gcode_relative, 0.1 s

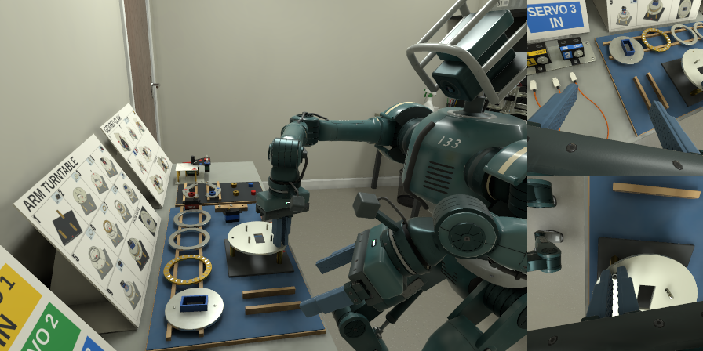R 482 41 79, 1 0 -100, 95 31 0, 8. L 490 310 170, 66 -39 -64, -51 -86 -1, 91. Base. Camera 650 693 495, -17 -92 -36, -98 17 3

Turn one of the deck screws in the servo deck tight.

T1 G91 G1 X0.0 Y-0.1 Z0.0 A0.5 B0.0 C-11.8 S0.0
